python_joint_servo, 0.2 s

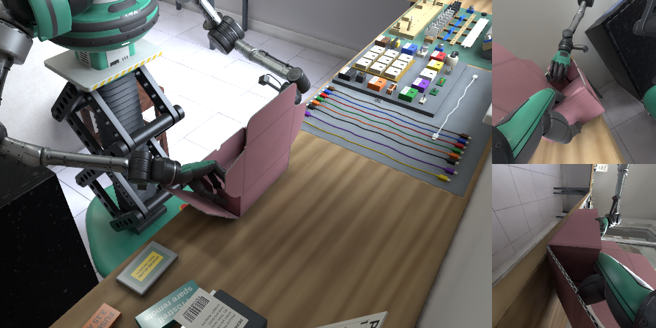R joints 23 51 -52 104 78 -12 -96, 499 -108 798, 81 12 -58, -8 99 10, 0, tips 15 36 124, 21 47 125, 4 49 126, -12 51 120, -28 49 109. L joints 23 27 -22 83 85 -76 -79, 456 113 784, 2 -31 -95, -3 95 -31, 9, tips 15 -36 123, 21 -59 124, 4 -60 124, -13 -60 121, -28 -68 110. Torso joints 278. Base. Camera 943 -649 1535, -43 61 -67, 81 59 2
right.servo_j([0.402, 0.893, -0.902, 1.807, 1.354, -0.203, -1.673])
right.gripper.move(0.000)
right.move_thumb(0.015, 0.036, 0.124)
right.move_index(0.021, 0.047, 0.125)
right.move_middle(0.004, 0.049, 0.126)
right.move_ring(-0.012, 0.051, 0.120)
right.move_little(-0.028, 0.049, 0.109)
left.servo_j([0.406, 0.479, -0.377, 1.446, 1.484, -1.331, -1.387])
left.gripper.move(0.009)
left.move_thumb(0.015, -0.036, 0.123)
left.move_index(0.021, -0.059, 0.124)
left.move_middle(0.004, -0.060, 0.124)
left.move_ring(-0.013, -0.060, 0.121)
left.move_little(-0.028, -0.068, 0.110)
torso.move(0.278)
base.move(0.000, 0.000, 0.000)

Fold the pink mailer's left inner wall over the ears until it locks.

right.servo_j([0.405, 0.889, -0.910, 1.796, 1.372, -0.198, -1.691])
right.move_thumb(0.022, 0.059, 0.114)
right.move_index(0.019, 0.027, 0.113)
right.move_middle(0.004, 0.047, 0.124)
right.move_ring(-0.012, 0.050, 0.119)
right.move_little(-0.027, 0.049, 0.109)
left.servo_j([0.448, 0.481, -0.445, 1.481, 1.379, -1.334, -1.233])
left.gripper.move(0.012)
left.move_thumb(0.016, -0.034, 0.123)
left.move_index(0.021, -0.061, 0.124)
left.move_middle(0.004, -0.063, 0.124)
left.move_ring(-0.013, -0.063, 0.121)
left.move_little(-0.028, -0.071, 0.110)
base.move(0.000, 0.000, 0.001)
